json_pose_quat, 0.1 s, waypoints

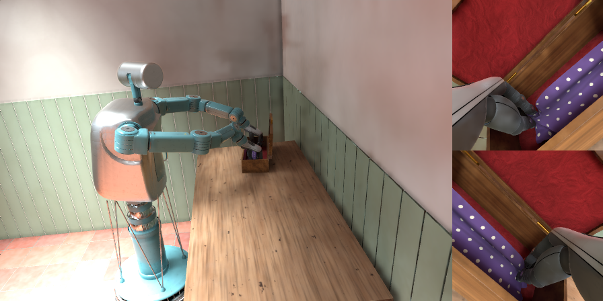R 615 92 29, 0 0 -100, 99 -13 0, 0, tips 13 37 125, 19 51 126, 4 51 125. L 644 315 29, 0 0 -100, -99 13 0, 0, tips 11 -44 123, 23 -49 125, 4 -52 126. Base. Camera 497 -1515 796, -2 92 -39, 100 -2 -9
{"right": {"position": [0.615, 0.092, 0.029], "rotation": [0.000, 0.751, 0.660, 0.001], "gripper": 0.000, "thumb": [0.013, 0.037, 0.125], "index": [0.019, 0.051, 0.126], "middle": [0.004, 0.051, 0.125]}, "left": {"position": [0.644, 0.315, 0.029], "rotation": [0.001, -0.659, 0.752, 0.000], "gripper": 0.000, "thumb": [0.011, -0.044, 0.123], "index": [0.023, -0.049, 0.125], "middle": [0.004, -0.052, 0.126]}, "base": [0.000, 0.000, 0.000]}

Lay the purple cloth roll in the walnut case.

{"right": {"position": [0.615, 0.091, 0.031], "gripper": 0.006, "thumb": [0.015, 0.031, 0.125], "index": [0.020, 0.064, 0.127], "middle": [0.004, 0.064, 0.126]}, "left": {"position": [0.644, 0.315, 0.031], "rotation": [0.002, -0.662, 0.749, -0.001], "gripper": 0.004, "thumb": [0.016, -0.031, 0.124], "index": [0.022, -0.061, 0.126], "middle": [0.004, -0.063, 0.125]}, "base": [0.000, -0.001, 0.000]}
